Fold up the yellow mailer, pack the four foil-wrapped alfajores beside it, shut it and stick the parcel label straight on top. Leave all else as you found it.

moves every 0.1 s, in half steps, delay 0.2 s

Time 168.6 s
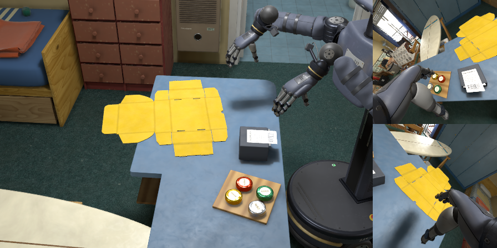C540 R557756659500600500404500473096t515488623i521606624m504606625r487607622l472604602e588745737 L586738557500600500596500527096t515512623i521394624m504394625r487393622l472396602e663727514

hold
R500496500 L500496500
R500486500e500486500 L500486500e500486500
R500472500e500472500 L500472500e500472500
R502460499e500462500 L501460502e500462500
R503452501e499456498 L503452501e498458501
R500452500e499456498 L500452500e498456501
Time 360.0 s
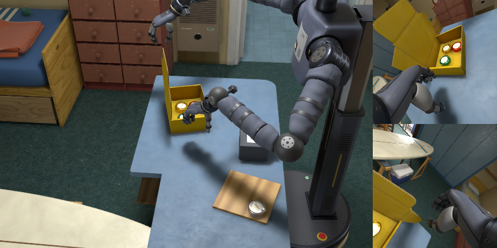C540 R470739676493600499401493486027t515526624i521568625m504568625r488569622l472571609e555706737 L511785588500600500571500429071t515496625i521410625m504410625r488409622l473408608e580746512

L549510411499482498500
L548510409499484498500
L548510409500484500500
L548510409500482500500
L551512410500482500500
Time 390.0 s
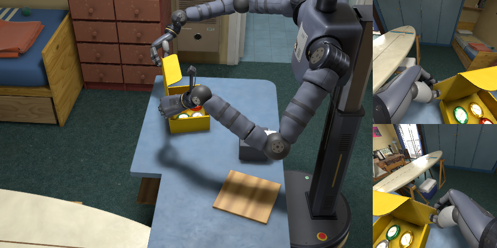C540 R469767677511574434401503487001t515537625i521553626m504553626r487552622l473555609e562727741 L480767598493574566599497514000t515462625i521447626m504446625r488448621l472446610e573763533

R500500500501502502500t506540475i498476487m501489494 L501500502500498500500t507457473i497526487m500512494
R506500501501516502500t506540476i497475487m501488494r501493496l500499500 L507500503500486500500m500512494r501507496
R513498501500530500500t506539476 L515498505500472500500t506460475i497526486r502508496
R520500501500534500500i498474486r502492496 L519498507500466500500
R521500499500534500500m500487493r501498499 L516500506500466500500i497526486
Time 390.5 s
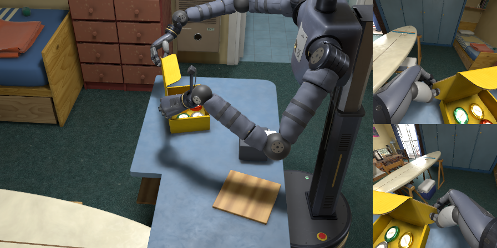C540 R469767676507575434400502492000t515541623i521552626m505553625r487549622l473550609e563726743 L480767598490575566598497518000t515458624i522447626m503446625r487450622l473450610e574763533

R518500498502534499500 L514500507499466498500
R517500496502536499500 L515500509499464498500
R518502495500536500500 L515500509500464500500
R518502495498536501500t507537477m502485492e508518502 L517500511500464500500
R517502494498536501500e502518496 L515500512500464500500
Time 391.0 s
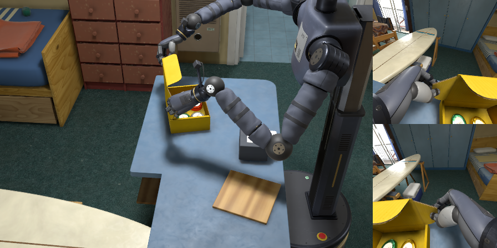C540 R473767676486576436403502524000t514542623i521552626m503554626r489542619l473549609e569722749 L484767599469575558587498549000t514459624i521448626m503446625r488449623l473450610e577770540

R516502492500536500500 L513500513501464502500
R518502491500536500500 L516502513501464502500
R521504491498536501500 L518502517501466502500
R523506487498536504500 L519504519501466504500e499514546
R526506485497536507500 L521506522500466507500e502512547
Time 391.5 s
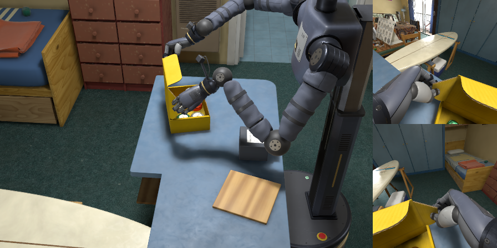C540 R477766675464575444416500554000t514542623i521552626m501554625r489542619l473549609e570727748 L487767601450575544567500575000t514459624i521448626m503446625r488449623l473450610e578775552

R528508481497534507500 L524506525501466509500e505512552
R528510477497532507500 L522508531503470508500
R531510470497528507500 L523510540503474508500
R495500508499496498500 L500500500500500500500
R485498517501484494500 L500498500
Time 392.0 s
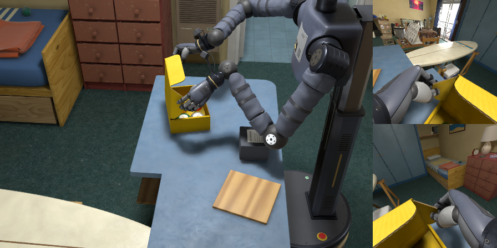C540 R483767672443570458438496578000t514542623i521553626m501553625r489542619l473549609e567735742 L492767605435571528542503591000t514459624i521448626m503446625r488450622l473450610e579778564

R492500510 L499500503500500500500
hold
hold
L500500500500500500500t508460475m502512493r501509495
Le493494490
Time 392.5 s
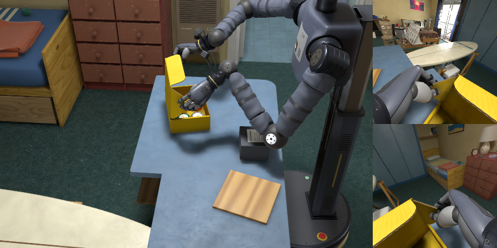C540 R483767673443570457436496577000t514541623i521552626m501553625r489542619l473549609e567735743 L492767605434571527542504591000t514459624i521448626m503446625r488450622l473450610e579778564

Rm504485491 Le487490484
Le486490483
hold
Ri498473485m501486492
hold
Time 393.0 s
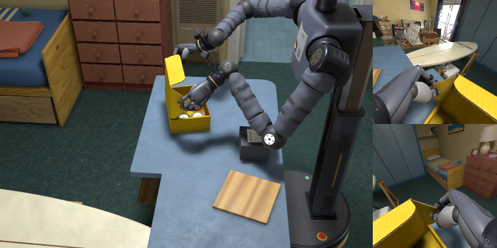C540 R483767673444571457436496577000t515541623i521552626m504554625r489542619l473549609e567735743 L492767605434571527542505591000t514459624i521448626m502447625r487450622l473450610e577777561

hold
L500500500500500500500
Le481482474
Le459460448
Le449448440
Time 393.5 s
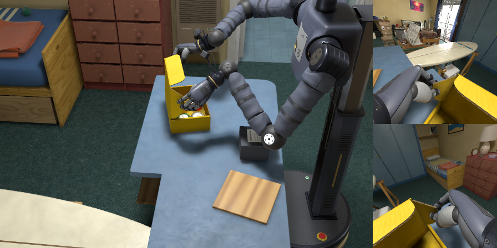C540 R483767673444571457436497577000t516541623i521552626m507553625r489542619l473549609e567735743 L492767605434571527542505591000t515459624i521448626m502447625r487451622l473450610e576777561

Le450444445
Le452440452
Le454436458
Le456432462
Le459430470
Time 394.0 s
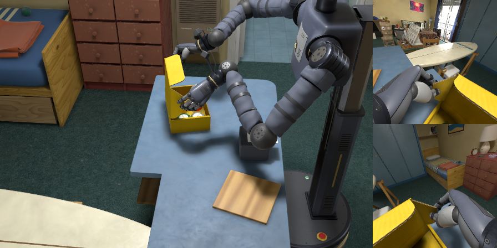C540 R483767673444571457436497577000t516541623i521552626m507553625r489542619l473549609e567735743 L492767605434570526542505591000t515459624i521448626m502447625r487451622l473450610e564763546

Le460430476
Le466436481
hold
hold
hold
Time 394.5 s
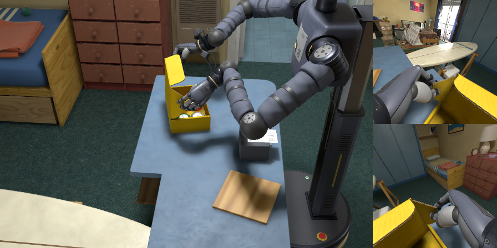C540 R483767673444571457436497577000t516541623i521552626m507553625r489542619l473549609e567736743 L492767605434571526542505591000t515459624i521448626m502447625r487451622l473450610e553745539

R511502488499508503500 L510502512504492502500
R524506478498514504500t507537477 L517506527503484505500e488516541
R528508470496514505500 L519508533503482505500e486518552
R525510469496514505500 L516508540503486505500e497532554
R521510470496510505500 L513508542503492505500t506461476i497528485e538588566
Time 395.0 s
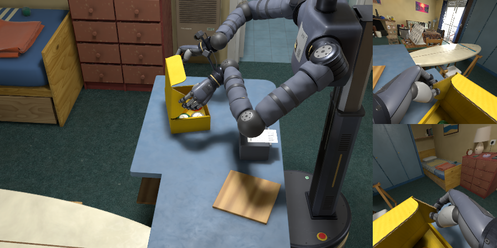C540 R485768670439569460442496581000t517541623i521553626m507553625r489542619l473549609e566738740 L494768608431569522535505594000t516458624i521447626m502447624r488452621l473450610e552745542

R518510469498506504500 L510510534503492505500t505461476m502509495r500501500e567616573
R516510473497504502500 L509510525502494503500e559588562
R510508482 L505508518e531540533
Rt503537478i497469484 Lt503462477i498530485
hold
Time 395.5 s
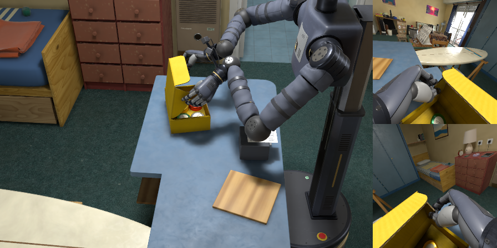C540 R489769665432565466451495587000t519541623i521555626m507553625r489542619l473549609e564743734 L497769613426565516524505597000t518458624i521443627m503449624r488457619l473450610e561764558

hold
L498504511t502462477i498532483
R501504490 L496504512 B499500501
R496504491 L492504513t501462477i498530484 B497500503
R493504493499496498500t501537477m497488493 L488504515 B495500504
R488506493i497470484 L484504515 B493500506
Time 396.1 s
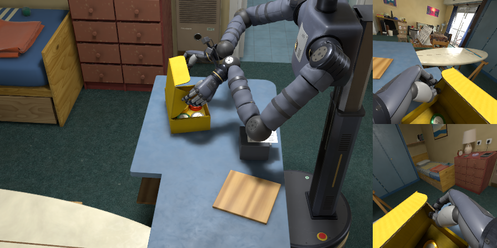C540 R489769665432565466451495587000t520541624i522555627m507552625r489542619l473549609e564743733 L496769614425565515524505597000t518458624i521443627m503449624r488456619l473450610e562765560

R485506495t501537478m499490495 L479504516 B491500508
R483506496m503496498 L478504517503508498500i497533483 B490500509
R480506499498496497500 L474504519 B488500510
R476506499t499537478m502495497 L473504520502508499500 B487500511
R476504499497496499500m501492496 L470504520t500462478i497532483m502508496 B486500512
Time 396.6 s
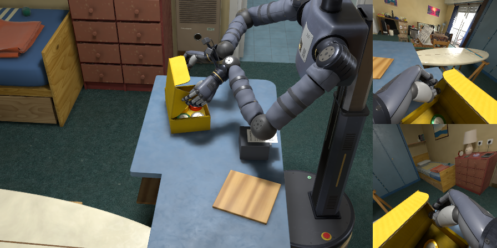C540 R489769664432565466451495587000t520541623i521556627m504550624r489542619l473549609e565743732 L497769613425565515523504597000t517458624i521444627m503449624r488456619l473450610e566764560

R475504502497498499500 L466504522501508497500 B486500513
R476504504e497490502 L466504525501510497500e484486515 B485500514
R474506505496496498500e496490505 L464504526502508499500t500462477m500507496e484486515 B484500514
R476504506496498498500t497536479e499492506 L463504527502508499500 B484500513
R476504506497498499500 L462504530502508499500 B484500513
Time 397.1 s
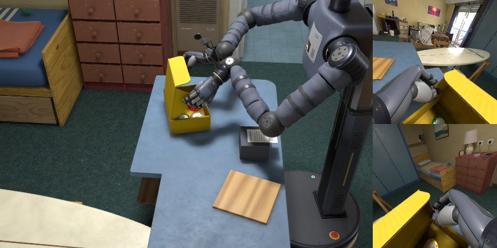C540 R489769663433565466450494587000t520541623i521557627m505552624r489542619l473549609e568742729 L497769611426565514523505597000t517458624i521445627m505448624r488456619l473450610e573762561

R476504506497496499500 L462504530502510499500 B484500513
R478506507496496498500 L464504528 B484500513
R480504506496496498500 L465504527500508500500 B485500513
R480504506497496499500 L468504528500510500500 B486500512
R482504505497496499500t496536478i497468483 L470504527 B487500511
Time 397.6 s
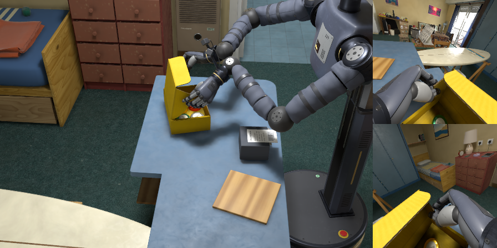C540 R489769663433565466451495587000t520541624i521557627m505552624r489542619l473549609e572740727 L497769611425565514522504597000t516458624i521445627m503448624r488456619l473450610e581759564

R484504505496496498500 L471504529501508497500 B488500509
R486504504496496498500 L475504528501508497500 B490500508
R489504502497496499500 L479504526502508499500 B492500507
R491504501497496499500 L482504524502508499500 B493500506
R494504499t495536478m499492496e500490507 L485504524502508499500 B494500504
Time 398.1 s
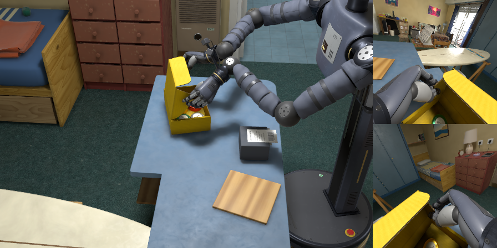C540 R489769663433565465450495587000t519541624i522556627m505552624r489542619l473549609e575739725 L497769611425565514522505597000t516458624i521444627m503448624r488456619l473450610e588756568

R497504499499496498500e501490509 L489504524
R502502499 L493504522 B498500500
R503504498 L494504520502508499500
R505504497 L497504521
R507504496497496499500i496468483m502494497 L497502521t499463477i498532483
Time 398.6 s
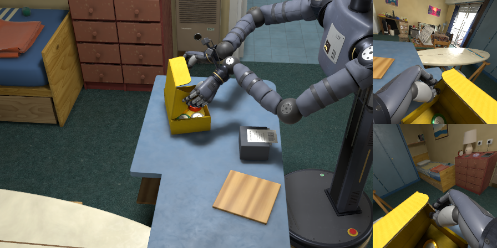C540 R489769664432565466451495587000t518541623i521556627m503551624r489542619l473549609e577738726 L497770612425565514522504597000t516458624i521444627m503448624r488456619l473450610e590754571

R504504495
Rt496536479i496467482
hold
R502502489 L500502514e498496497
hold
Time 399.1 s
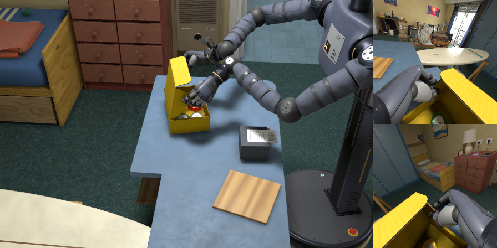C540 R490770665432565466451495587000t517541624i522555627m505552624r489542619l473549609e578738727 L497770613425565515523505597000t516458624i520443627m503448624r488456619l473450610e590754571

hold
R514516488496494505500 L512516514503508505500t498463478
R524530489493494512500 L523528514503508512500
R528538491493494512500t495536478i496468483 L527538516503506512500
R525540491493494512500 L524540515503506512500
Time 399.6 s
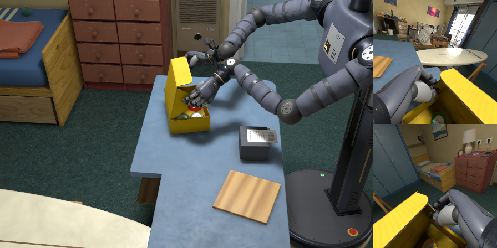C540 R491771665430562465451495587000t517541624i522556627m505552625r489542619l473549609e578739727 L498771613423562515523505597000t516458624i520443627m503447624r488456619l473450610e590755570

R522544493493494512500 L522544512505508511500
R521546496494492509500e533540507 L521546510504508509500
R517548501494492506500e539544508 L518548505503506508500
R512546504494494506500e536538508 L514546500503506505500
R504534499e522522505 L508534502
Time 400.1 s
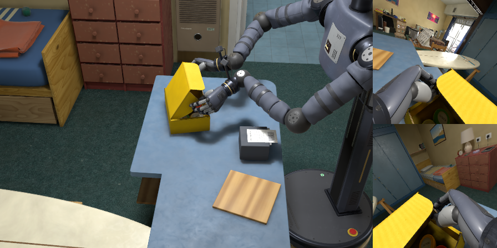C540 R497778667422550461452492587000t516541624i522556627m505553625r489542619l473549609e585747730 L505778613414549516523507597000t515458624i521444627m503447625r488456619l473450610e597762567

L501522504501506494500
hold
R498516494
Rt499528486i497476489m500494497
R498516494t499510496i499492497m500498499 Li497532482
R501516494t500499500i500501500m500501500r500501500l500501500e510508501
R503516493t500498500i501502500m500502500r500502500l500503500e514514500
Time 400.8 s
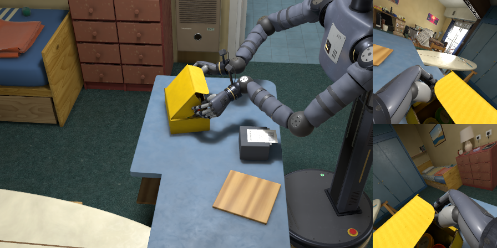C540 R499781668420545460452492587000t515540624i522554626m505552625r489542619l473549609e590752731 L506781613412545518523507597000t514458624i521445626m503447625r488456619l473450610e600765565

R505512497t499497500i500503500m500503500r500504500l500504500e513512501
R521508503502496496500t498496500i500503500m500504500r500505500l500505500e524514511
R534502511502494496500t499488500i499512498m500512500r499517502l499517500e533510521 L498514504
R526494521503488491500t500481501i498519498m500514500r499526503l500519500
R507486529506482484500t500475500i498525497m499523500r499529503l500523501
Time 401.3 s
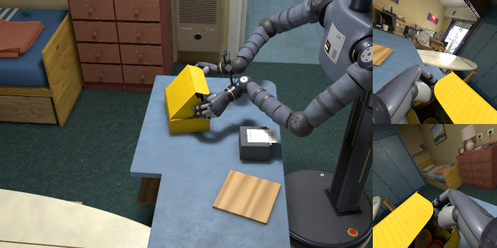C540 R501783667423548458449493586007t515536624i523560627m505556625r489546618l473553609e594755732 L506781612413545518523507597000t514459624i522446626m503447624r488456619l473450610e600765565

R492482532509476480500t500477500i499522499m499524500r500527502l498525499
R487480532510472479500i500512500m499519500l500519499
R486480533511470476500r500513499 Lt501462477m501508496
R486480533511470476500l501504499
R485480529512472478500
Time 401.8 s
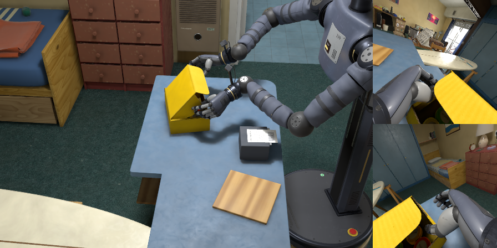C540 R505779674439561449434496575065t515507624i521589625m504586626r488583622l471588609e598745743 L506781612413545518523507597000t514459624i522446626m503447624r488456619l473450610e600765565

R486480523513472480500r500501500
R487482516516472480500
R488484510516474480500
R486484504517474482500
R487486499518472484500
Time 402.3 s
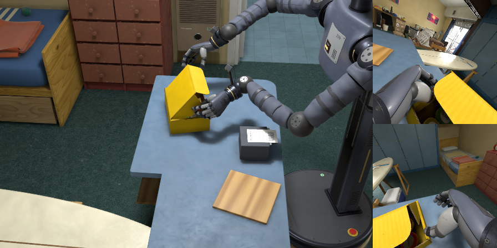C540 R503774680467577445416503554070t515504624i521590625m504589626r488590621l472592608e597731750 L506781612413545518523507597000t514459624i522446626m503448625r488456619l473450610e600765565

R487486492521472484500
R486488490522472486500
R487488487523472487500
R487488484523472487500e464480474 Lt502461477m501507496
R488488482523472487500
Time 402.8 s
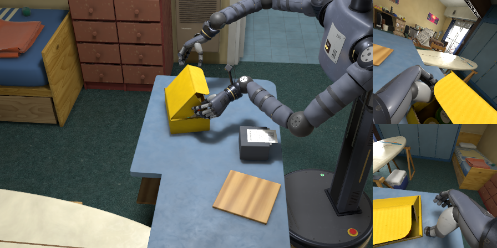C540 R501770680493589455406509533070t515504624i521590625m504589626r488590621l472592608e589725746 L506781612413545518523507597000t514459624i522446626m503448625r488456619l473450610e600765565

R488488482523472487500
R488490482521472489500
R488490482522472490500
R488492482524472489500
R487490480523472487500
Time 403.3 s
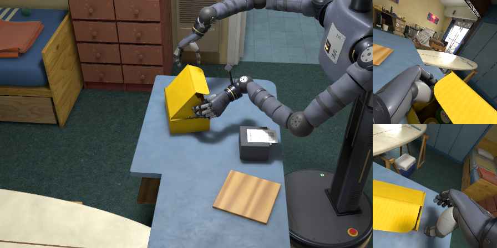C540 R499766676513596475402515509070t515504624i521590625m504589626r488590621l472592608e579721737 L506781612413545518523507597000t515459624i522446626m504448625r488456619l473450610e600765565

R487490480523474487500
R488492482522476490500
R492496488513484494500
hold
hold
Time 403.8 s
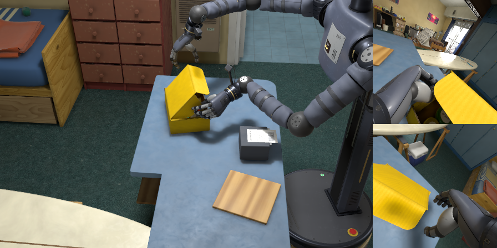C540 R497764672526597501404526489070t515504624i521590625m504589626r488590621l472592608e570717725 L506781612413545518523507597000t515459624i522446626m504448625r488456619l473450610e600765565

hold
hold
hold
Lt502461478i497532482m501506497
R497506502
hold
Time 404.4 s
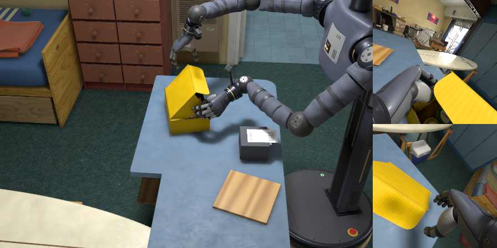C540 R497763671527596504405527487070t515504624i521590625m504589626r488590621l472592608e569716724 L506781612413546518523507597000t515459624i522446626m504448625r488456619l473450610e600765565

hold
hold
R502504475
R507506448499500503500
R506508436
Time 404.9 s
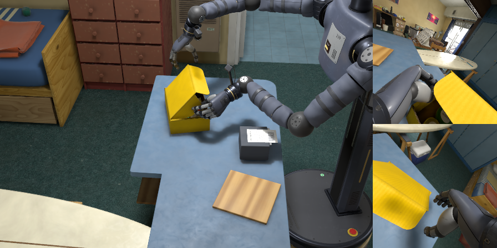C540 R497764671527596504405527487070t515504624i521590625m504589626r488590621l472592608e569716724 L506781612413546518523507597000t515459624i521446626m505447625r488456619l473450610e600765565

R504512445499500503500e489502476
R502518463501500504500e492500484
R500522481499500506500 Lt502469485i498525487m500504498
R497516492 L501514504t500489496i499509496m500501499
Rt502500500 L502514506t500501500i500499500m500499500r500499500l500499500
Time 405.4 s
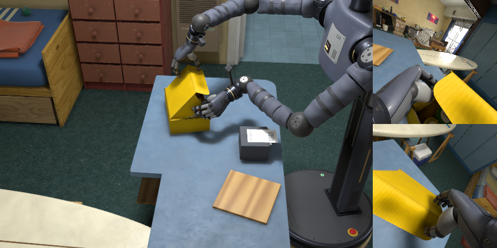C540 R499766657523597504404523487070t514504624i521590625m504589626r488590621l472592608e566717718 L506782612413546518524507597000t515460624i521446626m505447625r488456619l473450610e600765565

L502512506t500502500i500498500m500498500r500498500l500497500
R498502501t502501500 L506508506t500503500i500497500m500497500r500496500l500496500
L524504504t499504500i500497500m500496500r500495500l500495500e506502487
L538500499499504496500t500511500i500489499m500489500r499480502l500484500
Rt501503501 L531492489499512491500i499490498r499482502
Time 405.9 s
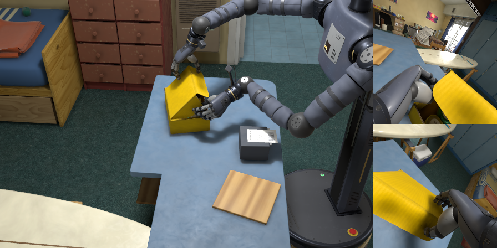C540 R498768657523597503404523487072t515503624i521590625m504589626r488590621l472592608e566718718 L508783613414548519525506597005t515462624i521441626m504444625r488454619l473447610e601766564

L516486477497518485500i499493499l499490500
L504482469496524479500i500499500r500494501l500496499
L498480468496528476500
L497478466496528476500i500502500
Rt500503500 L497478466495528477500l500499500e496464438
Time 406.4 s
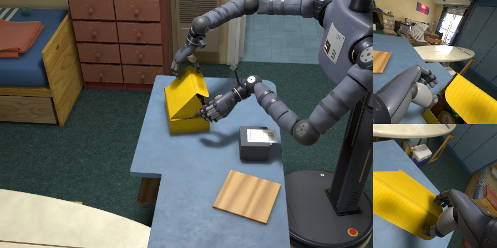C540 R498768657523597503404523487071t515504625i521590625m504589626r488590621l472592608e566718718 L514781609425559530540504591025t515473624i521432625m504434625r487434621l473432609e603765553

L498478468495528477500e493460442
L498478468496526476500e495460448
L495478467496526476500
R500502500501500504500t500500499i500499500r500497500l500497501 L496478469496528479500
R506512501499502517500t500507500i500495500m500498500r500494500l500494501 L498486471489528490500
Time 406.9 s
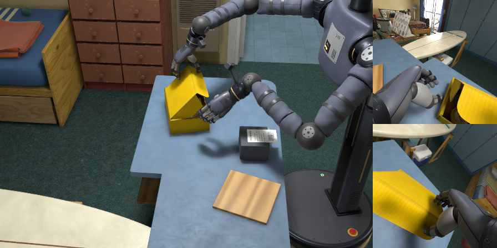C540 R498768657523597503404523487070t515504625i521590625m504589626r488590621l472592608e566718718 L514775600450574544562496578024t515473625i521434625m504434625r487433622l473431609e602756537

R514524503496502531500 L500492474482526505500
R519530504495500537500t501508500i500495500m500496499r500495500l500495500 L499494477479526511500
R519530504495500537500t501507500i500496500m500496499r500495500l500496500 L500494478480526513500
R514532503493500538500t501506500i500496500m500495500r500495500l500496500 L499496477480524513500
R510534501495500539500t500506500i500496500m500496500r500495500l500496500 L497496473479524511500
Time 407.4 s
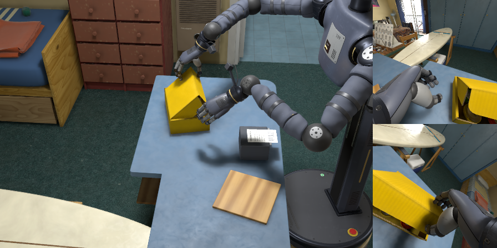C540 R500772657500600501401500487060t515511624i521584625m504586625r488583622l473584609e571722725 L514772593462582544580505560024t515473625i521434625m504434625r487433622l473431609e604748527

R511536502495500537500t500506500i500496500m500496500r500496500l500496500 L495496474479526511500e514474467
R511536502496500534500t500499500i500501500m500499500r500503500l500503500 L496496476479526511500e514474467
R511538502496500531500i500501500 L499498477479526511500e516478470
R513536501496498527500t500497500 L497496478482524512500e517482475
R508526502498500516500i500501500 L497498485488514508500e511488483
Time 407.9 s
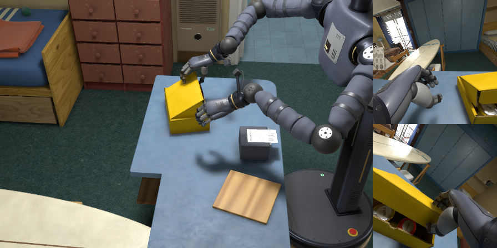C540 R503780658467594496406467488052t515514624i521581625m504581625r488579622l473582610e579731733 L514771586462585536590525536024t515473625i521434625m504434625r487433622l473431609e608742518

R502514499499500506500
R497506499
Rt501501501m500499501
hold
Rt501502501
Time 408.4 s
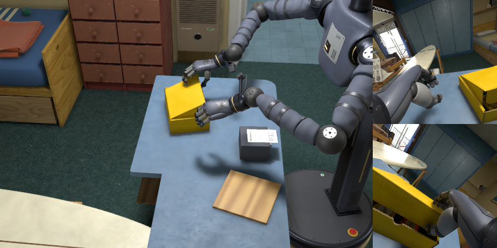C540 R504783658458591494410458488056t515510624i521582625m504582625r488582622l473584609e583736735 L514770583461586533591531526024t515473625i521434625m504434625r487433622l473431609e610740514

Ri500499500m500499500r500497500l500498500 L498502501
Rt501507499i500496500m500498499r500494500l500494500
Rt501508499 L497502499
hold
Rt500507500i500496500m500497500r500499500l500498500
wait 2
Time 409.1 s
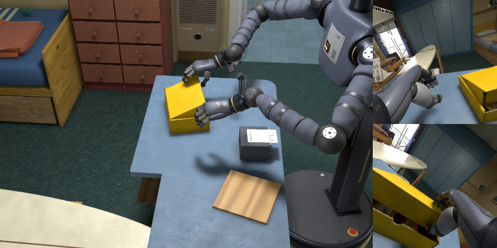C540 R504783658458591494410458488053t515513624i521580625m504581625r488577622l473578609e583736735 L513771583461586533591531526024t515473625i521434625m504434625r487433622l473431609e610740514

hold
Rt500504500i500498500m500498500
Rt500502500i500499500m500499500
R502510499501500502500t500501500 L531502499498504508500
R506514498499500506500i500499500 L572504496496506519500
